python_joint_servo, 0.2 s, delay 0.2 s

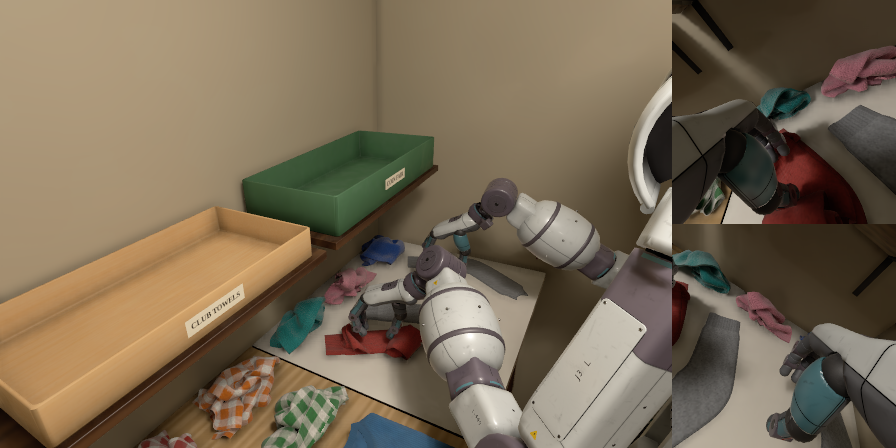R joints 3 13 -4 126 10 -82 7, 518 -206 887, 3 1 -100, 100 9 3, 60, tips 21 18 153, 30 98 155, 5 98 154. L joints 21 25 -46 114 -15 -89 69, 560 89 830, 13 5 -99, -92 -37 -14, 44, tips 21 -26 153, 30 -91 155, 6 -90 155. Torso joints 569. Base. Camera 81 824 1518, 57 -71 -41, -79 -61 -5
right.servo_j([0.047, 0.227, -0.069, 2.200, 0.179, -1.430, 0.117])
right.gripper.move(0.060)
right.move_thumb(0.021, 0.018, 0.153)
right.move_index(0.030, 0.098, 0.155)
right.move_middle(0.005, 0.098, 0.154)
left.servo_j([0.358, 0.430, -0.794, 1.990, -0.257, -1.552, 1.199])
left.gripper.move(0.044)
left.move_thumb(0.021, -0.026, 0.153)
left.move_index(0.030, -0.091, 0.155)
left.move_middle(0.006, -0.090, 0.155)
torso.move(0.569)
base.move(0.000, 0.000, 0.000)

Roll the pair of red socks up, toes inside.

right.move_index(0.030, 0.099, 0.155)
left.servo_j([0.360, 0.430, -0.797, 2.004, -0.271, -1.562, 1.196])
left.gripper.move(0.046)
left.move_thumb(0.021, -0.025, 0.153)
left.move_index(0.030, -0.092, 0.155)
left.move_middle(0.006, -0.091, 0.154)
